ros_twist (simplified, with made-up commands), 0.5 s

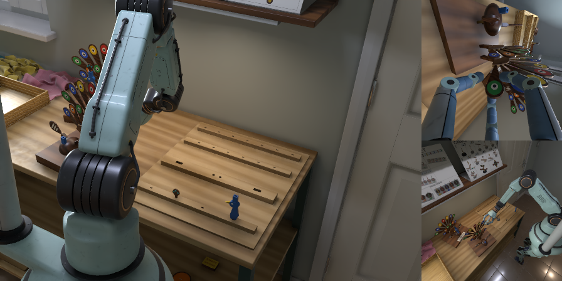R 462 336 174, 9 79 -60, 53 47 70, 35, tips 0 -25 147, 21 12 147, -24 14 147. Base. Camera -489 -472 919, 74 38 -56, 47 -88 3

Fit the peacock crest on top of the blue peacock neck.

twist: {linear: {x: -0.035, y: -0.179, z: 0.004}, angular: {x: -0.34, y: 0.02, z: 0.04}}
gripper: {position: 0.036}
thumb: {thumb_x: 0.000, thumb_y: 0.000, thumb_z: 0.000}
index: {index_x: 0.002, index_y: 0.001, index_z: 0.001}
middle: {middle_x: 0.000, middle_y: 0.000, middle_z: 0.000}
cmd_vel: {linear: {x: 0.000, y: 0.000}, angular: {z: 0.000}}
